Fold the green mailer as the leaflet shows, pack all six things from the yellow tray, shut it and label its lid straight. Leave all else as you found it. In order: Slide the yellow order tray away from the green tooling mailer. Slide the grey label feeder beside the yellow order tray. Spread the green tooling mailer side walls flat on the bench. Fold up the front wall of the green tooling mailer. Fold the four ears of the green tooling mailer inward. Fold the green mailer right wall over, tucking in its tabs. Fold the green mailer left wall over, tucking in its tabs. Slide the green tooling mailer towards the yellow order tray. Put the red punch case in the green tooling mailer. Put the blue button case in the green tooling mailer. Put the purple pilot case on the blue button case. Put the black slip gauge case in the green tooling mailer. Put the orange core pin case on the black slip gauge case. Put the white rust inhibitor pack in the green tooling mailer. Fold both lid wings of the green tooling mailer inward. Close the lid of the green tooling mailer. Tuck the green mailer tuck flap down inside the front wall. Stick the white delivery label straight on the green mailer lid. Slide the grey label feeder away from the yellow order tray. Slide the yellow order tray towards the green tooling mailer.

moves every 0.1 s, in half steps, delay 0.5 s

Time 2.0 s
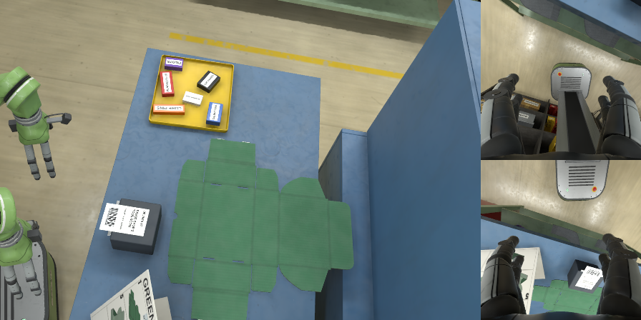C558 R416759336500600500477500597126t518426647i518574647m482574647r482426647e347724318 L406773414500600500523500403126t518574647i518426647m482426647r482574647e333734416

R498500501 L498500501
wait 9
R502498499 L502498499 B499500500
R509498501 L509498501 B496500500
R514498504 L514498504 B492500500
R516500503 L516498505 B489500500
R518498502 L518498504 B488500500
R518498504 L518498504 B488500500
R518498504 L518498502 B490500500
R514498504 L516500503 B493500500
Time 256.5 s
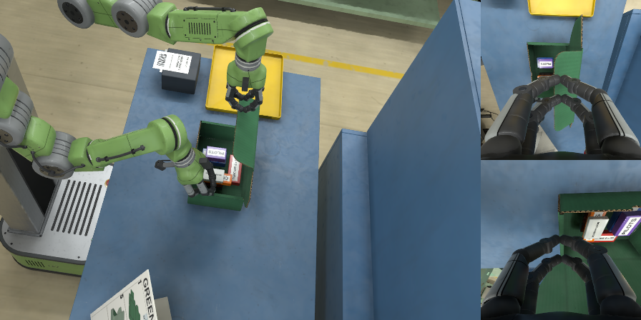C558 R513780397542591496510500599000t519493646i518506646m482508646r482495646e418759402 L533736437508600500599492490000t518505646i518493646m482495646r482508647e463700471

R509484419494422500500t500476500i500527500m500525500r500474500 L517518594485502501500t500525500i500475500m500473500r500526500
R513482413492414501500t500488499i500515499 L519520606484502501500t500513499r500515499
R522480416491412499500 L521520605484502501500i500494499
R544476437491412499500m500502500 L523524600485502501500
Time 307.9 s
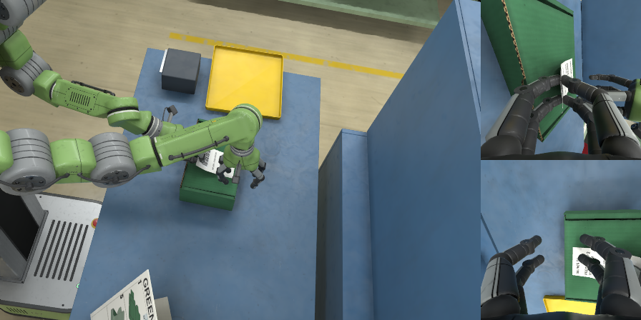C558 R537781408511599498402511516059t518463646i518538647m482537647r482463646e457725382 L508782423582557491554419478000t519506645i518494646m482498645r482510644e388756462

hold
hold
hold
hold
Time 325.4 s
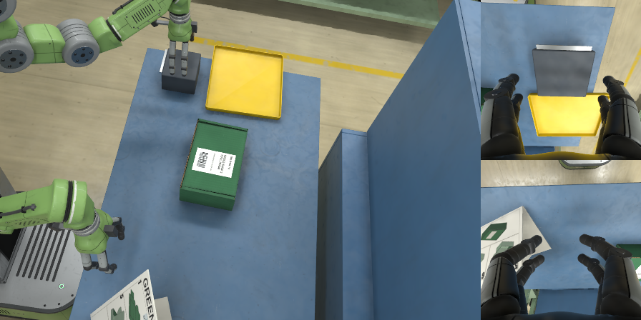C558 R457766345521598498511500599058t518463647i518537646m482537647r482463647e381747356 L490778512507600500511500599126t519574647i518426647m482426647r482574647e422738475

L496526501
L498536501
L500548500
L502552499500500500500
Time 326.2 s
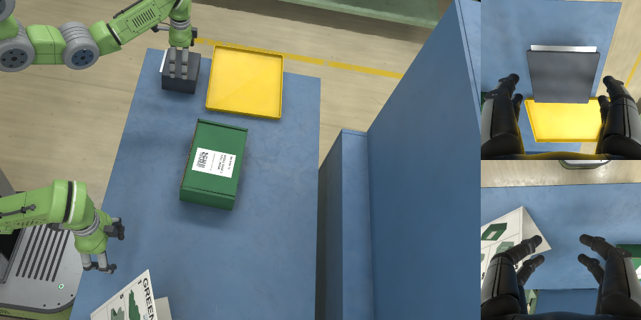C558 R458767345521598498511500599058t518463647i518537646m482537647r482463647e381748356 L491785512507600499511500599126t519574647i518426647m482426647r482574647e422740475

hold
hold
L499500498
Lr500499499
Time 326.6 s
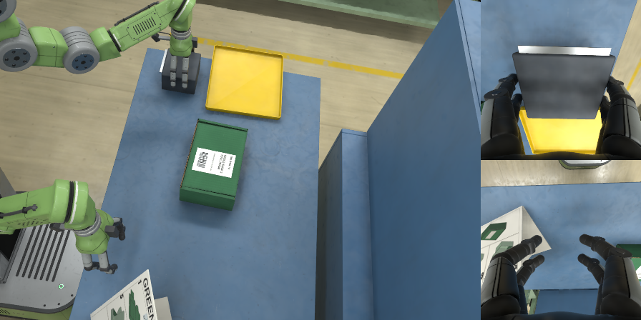C558 R458767345520598498511500599058t518463647i518537646m482537647r482463647e381748356 L491794512506600499511500599126t519574647i518426647m482426647r482574647e421744475

Li500505500m500505500
L497500499
L497502499r500501500
L497502499i500504499m500504499
Li500504500m500504500
Li500505500m500504500
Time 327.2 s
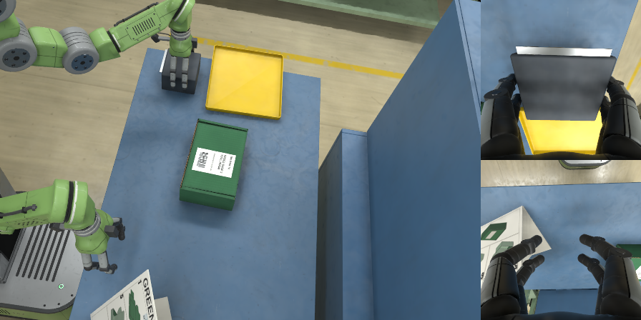C558 R458767345520598498511500599058t518463647i518537646m482537647r482463647e381748356 L491794512507600499511500599126t519575646i518426647m482426647r482574647e421744475

Li500505500m500505500
Li500501500
Lt500483505i500521503m500521503r500476506
Lt500465506i500545500m500544500r500451506
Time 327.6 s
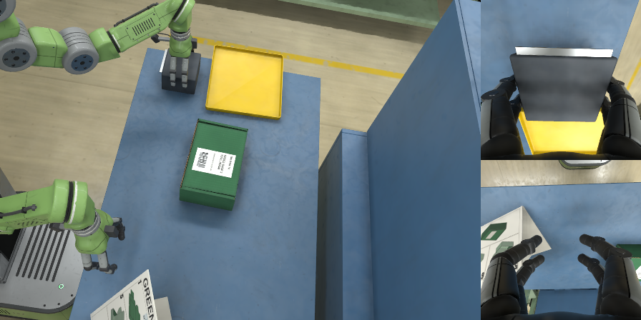C558 R458767345520598498511500599058t518463647i518537646m482537647r482463647e381748356 L491795512507600500511500599126t519575646i518434647m482433647r482574646e421745475

Lt500452504i500564491m500563492r500433499
Li500565490m500565490r500438498
L498500494t500460503i500567489m500567490
L497500491i500564491m500564491
L492500477r500441498
L488500458
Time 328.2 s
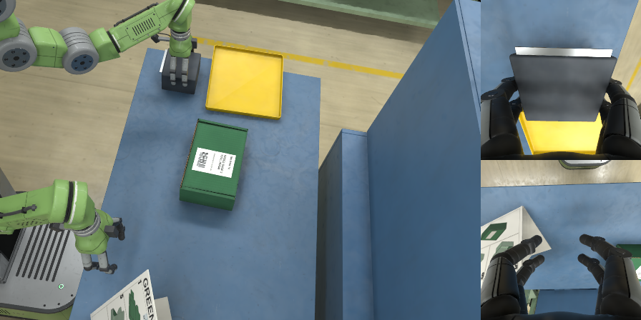C558 R458767345520598498511500599058t518463647i518537646m482537647r482463647e381748356 L491795512507600500511500599116t519568648i518437647m482436647r482567648e421745475

L482502434i500567489m500566489
L476500415t500458503i500564491m500563491r500437497
L472500404
L472502400
L475502401
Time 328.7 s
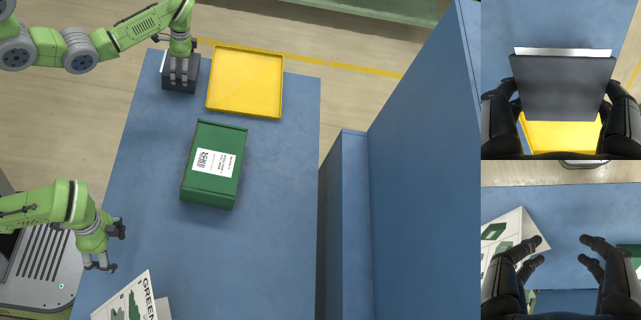C558 R458767346520598498511500599058t518463647i518537646m482537647r482463647e381748356 L491795512507600500511500599115t519568647i518437647m482437647r482566648e420745474

L475502401
L472504400
L474502405
L475502407
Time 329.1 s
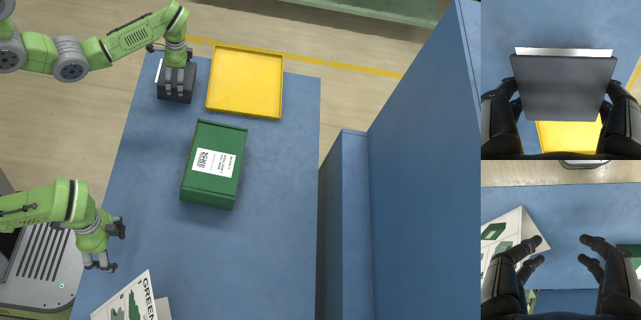C558 R458767346520598498511500599058t518463647i518537646m482537647r482463647e381748356 L488795499507600500511499599115t519568647i518437647m482437647r482567648e414748468

L474502403
L475502401499502503500
L476504396
L481502399
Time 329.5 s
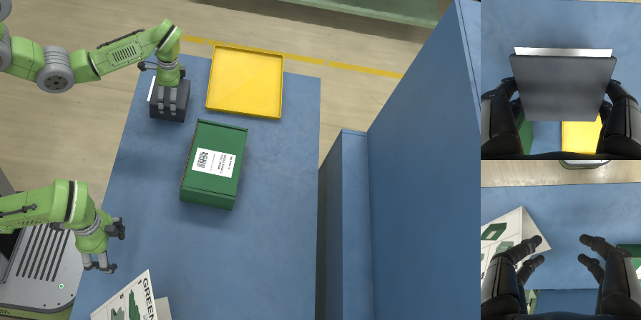C558 R458767345520598498511500599058t518463647i518537646m482537647r482463647e381748356 L484795481507600499511500599115t519568647i518437647m482437647r482566648e407750461

L482502403
L485502406
L485502406
L484502404
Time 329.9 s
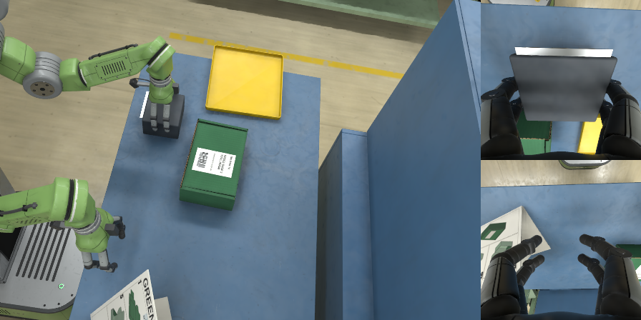C558 R458767346520598497511500599058t518463647i518537646m482537647r482463647e381748356 L480795465507600500511500599115t519568647i518437647m482437647r482566648e401752456

L482502403
L482502403
L482502403
L483502405
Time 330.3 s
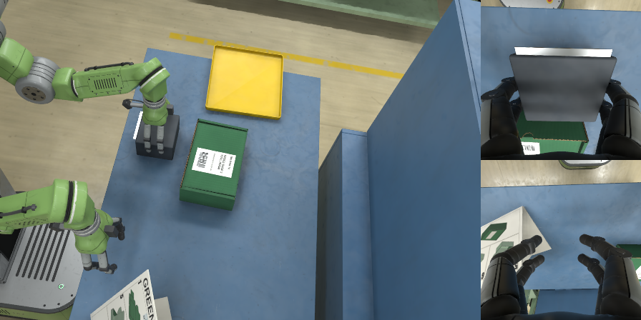C558 R458767345520598498511500599058t518463647i518537646m482537647r482463647e381748356 L477795446507600499511500599115t519568647i518437647m482437647r482566648e399753453

L483502405
L481502401500502500500
L483502400
L483502400
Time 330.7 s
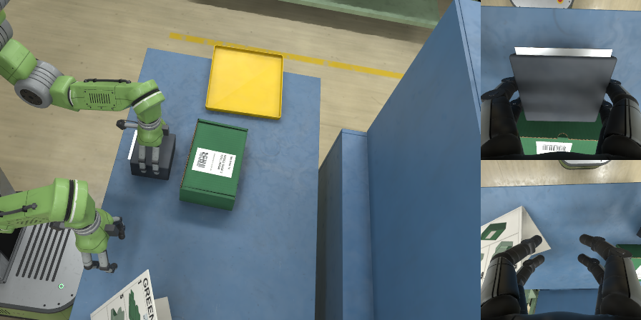C558 R458767346520598497511500599058t518463647i518537646m482537647r482463647e381748356 L475795428507600499511500599115t519568647i518437647m482437647r482566648e400753450

L482502403
L481502401
L481502401
L482502403
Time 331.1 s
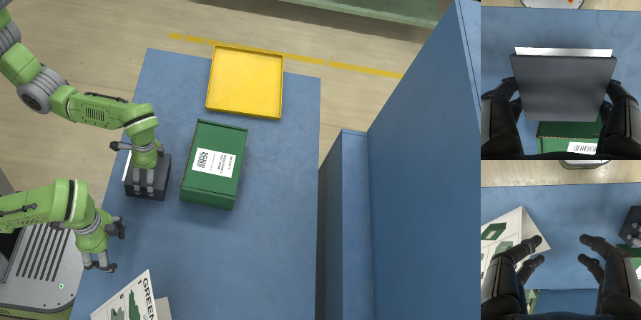C558 R458767346520598497511500599058t518463647i518537646m482537647r482463647e381748356 L473795411507600499511500599115t519568647i518437647m482437647r482567648e403754445

L482502409
L485502423
L488502439
L490502459
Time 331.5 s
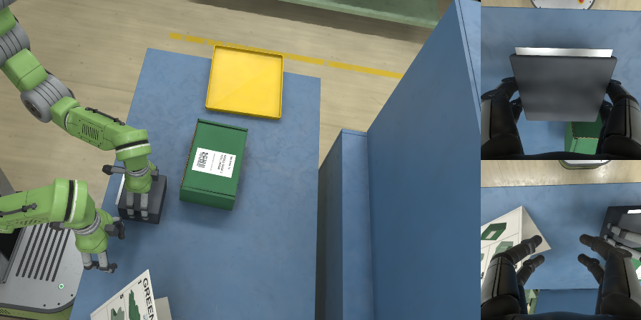C558 R458767346520598497511500599058t518463647i518537646m482537647r482463647e381748356 L471795393507600499511500599115t519568647i518437647m482437647r482567648e408753438

hold
L494502487
hold
hold
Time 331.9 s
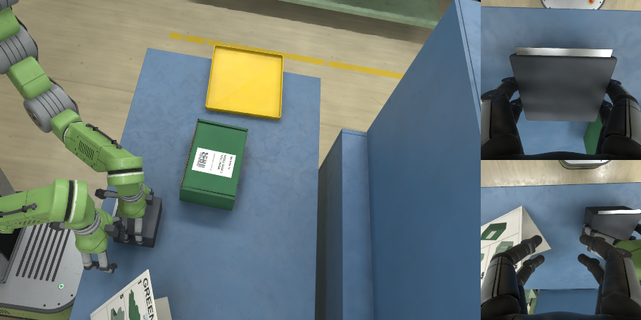C558 R458767345520598497511500599058t518463647i518537646m482537647r482463647e381748356 L470795377507600499511500599115t519568647i518437647m482437647r482567648e412750429

L494500489t500479504i500533501m500533501r500468504
Lt500499500i500500501m500500501r500500501
L494498489t500501500i500499500m500499500r500501500
Lt500500501i500498500m500498500r500500501
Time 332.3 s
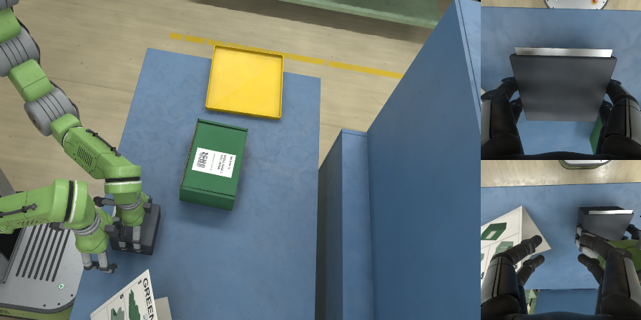C558 R458767345520598498511500599058t518463647i518537646m482537647r482463647e381748356 L469795373507600499512501599115t519568647i518437647m482437647r482567648e412750427

Lt500499502i500498500m500498500r500498502
Lt500498502i500497500m500497500
L496490493t500498502i500492500m500492500r500496502
L496480495t500496502i500493500m500493500r500496502
L496460495i500495500m500495500
L497444497t500496502
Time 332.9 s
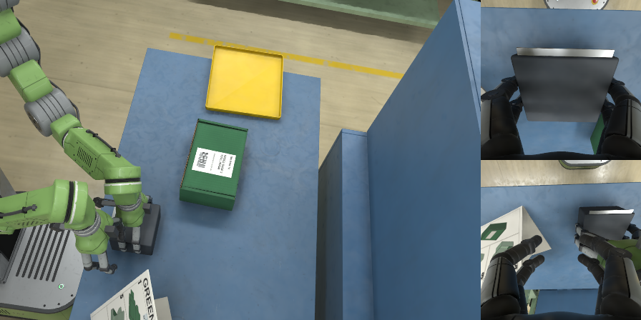C558 R458767345520598498511500599058t518463647i518537646m482537647r482463647e381748356 L469795373507600499512501599123t519574645i518436647m482436647r482573646e412750427

L499442496t500497501
L499454498
L499474503t500501499r500501499
Lt500502499
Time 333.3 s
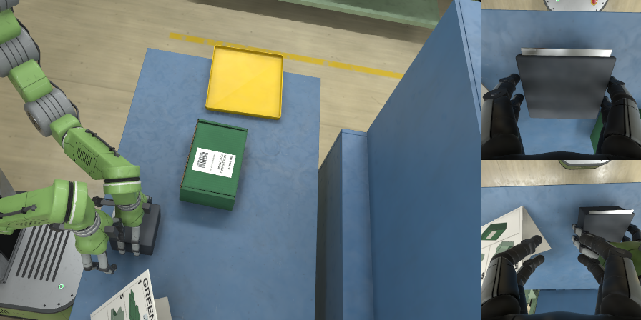C558 R458767345520598498511500599058t518463647i518537646m482537647r482463647e381748356 L469792372507600499512500599126t519575646i518427647m482427647r482575647e412749427

Lr500502499
hold
hold
hold
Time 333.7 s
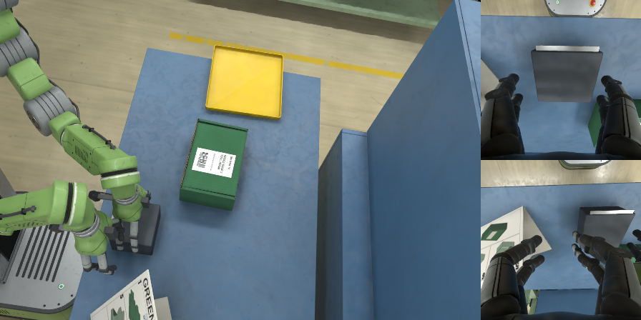C558 R458767345520598498511500599058t518463647i518537646m482537647r482463647e381748356 L469783371507600499512500599126t519572648i518426647m482426647r482572648e414745425

L499500503
L500500506
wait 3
Re502502499 L504498518500506500500t500496500i500504500m500504500r500496500e499492511
L511498539500512500500t500490500i500510500m500509500r500491500
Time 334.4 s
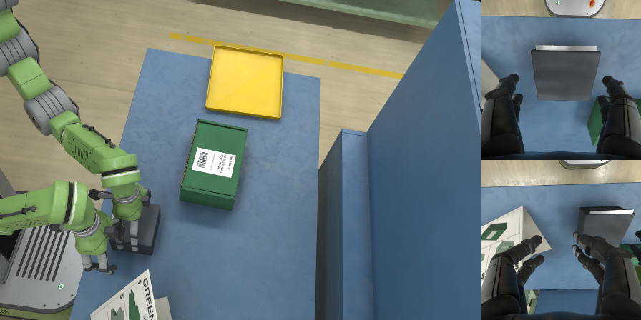C558 R458767345520598498511500599058t518463647i518537646m482537647r482463647e381748356 L469782372507600499512500599126t519573647i518426647m482426647r482574647e414744425

L521500563501520502500t500488500i500511500m500511500r500488500
L529502585503526501500t500490499i500510499m500510499r500489499
L535498598502530499500t500494499i500510499m500510499r500489499
L537498604500532500500t500495500i500511500m500511500r500489500
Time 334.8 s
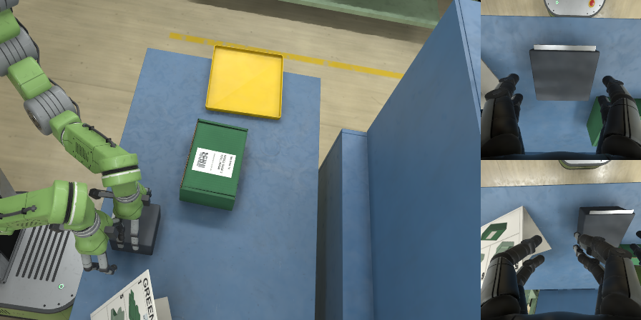C558 R458767345520598498511500599058t518463647i518537646m482537647r482463647e381748356 L469782372507600499512500599126t519573647i518426647m482426647r482574647e414744425

L538500605503532501500t500495500i500512500m500512500r500487500
L536500606503532501500t500494500i500512500m500512500r500487500
L538500607503534501500t500493500i500512500m500512500r500488500
L538500605503534501500t500492500i500512500m500512500r500488500
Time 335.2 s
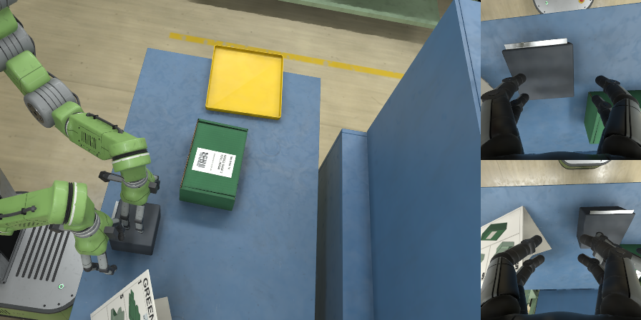C558 R458767345520598498511500599058t518463647i518537646m482537647r482463647e381748356 L473782384506600499525499597106t519561647i518438647m482438647r482561647e413744432

L538500605504532501500t500491500i500512500m500512500r500488500
L538498605504532499500t500491500i500512500m500512500r500488500
L538498605502532499500t500491500i500512500m500512500r500488500
L538498605503534501500t500489500i500512500m500512500r500488500
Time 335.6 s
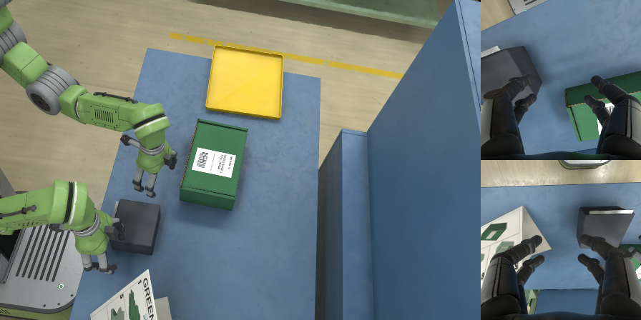C558 R458767345520598498511500599058t518463647i518537646m482537647r482463647e381748356 L481782406505600498547500588085t519554646i518453647m482452647r482546646e412744441

L538500605503534501500t500488500i500505500m500507500r500495500
L538498605504532499500t500488500i500505500m500505500r500495500
L538498605504532499500t500488500i500504500m500504500
L538498605502534499500t500497499i500508498m500508498r500493498
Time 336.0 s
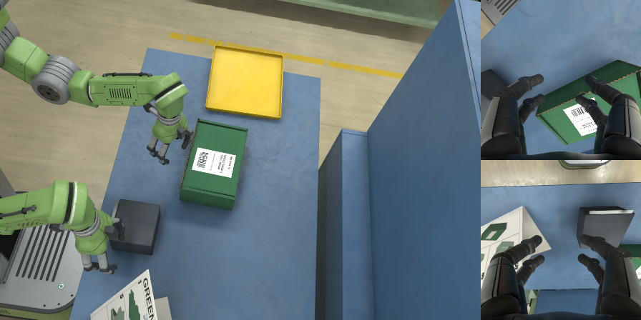C558 R458767345520598498511500599058t518463647i518537646m482537647r482463647e381748356 L489782429504600498567499574060t519543646i518467647m482467647r482532646e414742448

L538498605502534499500t500487495i500524491m500524491r500477491
L537498604504532499500t500497500i500500501m500499500r500500501
L537498604504532499500t500489497i500511496m500511496r500489496
L537500604502534499500t500503503i500488504m500488504r500512504
